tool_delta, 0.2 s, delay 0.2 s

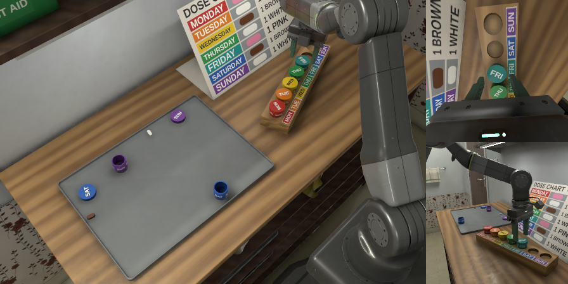R 270 923 993, 0 100 0, 89 0 -46, 58. Base. Camera 1856, -1 81 58, 100 2 0

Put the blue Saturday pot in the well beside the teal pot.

R418495484500500491500 B500500500
